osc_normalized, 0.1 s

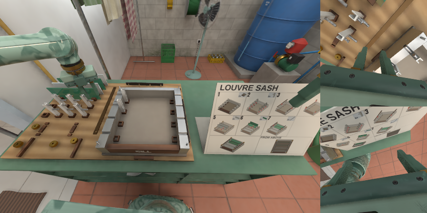R 401 -364 1058, -1 -1 -100, -1 -100 1, 110. L 529 354 907, 0 0 -100, 54 -84 -1, 32. Base. Head 5 50. Camera 198 7 1245, 64 6 -77, 9 -100 0

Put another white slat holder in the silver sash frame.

[0.000, 0.000, 0.000, 0.000, 0.000, 0.000, -1.00, 0.009, 0.119, -0.004, 0.002, -0.002, -0.280, 0.43, 0.000, 0.000, 0.000, 0.000, 0.000]
